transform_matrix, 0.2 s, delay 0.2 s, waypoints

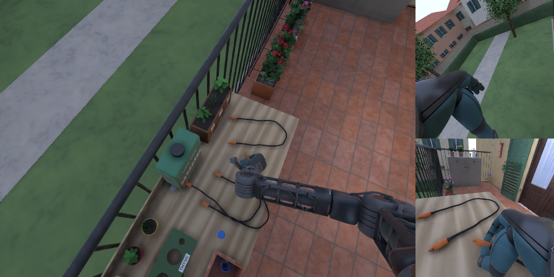R 423 -269 20, 48 7 -88, 13 -99 -1, 0, tips 17 36 106, 18 57 108, 7 44 68, -10 40 60. L 536 342 717, 0 0 -100, -100 0 0, 96, tips 15 12 123, 21 -106 124, 4 -106 125, -13 -107 122. Base. Head -19 66. Camera 216 -19 850, 39 -13 -91, -32 -95 0
right matrix: 0.869 0.128 0.478 0.423 0.107 -0.992 0.071 -0.269 0.483 -0.010 -0.876 0.020; gripper: 0.000; thumb: 0.017 0.036 0.106; index: 0.018 0.057 0.108; middle: 0.007 0.044 0.068; ring: -0.010 0.040 0.060
left matrix: 0.001 -1.000 0.002 0.536 -1.000 -0.001 0.000 0.342 0.000 -0.002 -1.000 0.717; gripper: 0.096; thumb: 0.015 0.012 0.123; index: 0.021 -0.106 0.124; middle: 0.004 -0.106 0.125; ring: -0.013 -0.107 0.122
base: 0.000 0.000 0.000
head: -0.331 1.149

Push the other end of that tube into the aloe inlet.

right matrix: 0.825 0.386 0.413 0.486 0.308 -0.920 0.244 -0.269 0.474 -0.074 -0.877 0.050; thumb: 0.021 0.059 0.089; index: 0.024 0.034 0.089; middle: 0.007 0.044 0.064; ring: -0.010 0.041 0.059
left matrix: 0.001 -1.000 0.002 0.537 -1.000 -0.001 0.000 0.342 0.000 -0.002 -1.000 0.717
head: -0.329 1.149
